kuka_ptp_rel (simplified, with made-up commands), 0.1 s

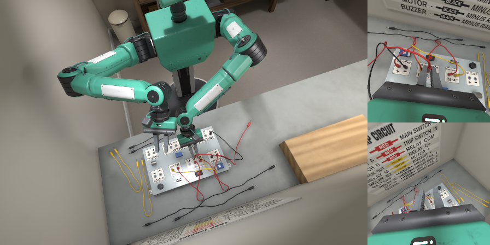R joints 126 41 -102 101 -106 89 79, 674 -257 379, 65 -27 -71, -39 -92 0, 22. L joints 117 -7 -120 82 -101 60 96, 679 -139 151, 64 -1 -77, 1 -100 2, 11. Torso joints 554. Base. Camera 881 -171 1033, -39 3 -92, 30 95 -10

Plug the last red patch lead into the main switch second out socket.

L: PTP_REL {A1 -1.31, A2 -1.37, A3 -0.28, A4 -1.89, A5 -0.12, A6 0.03, A7 -0.30}
L: GRIP(0.3)
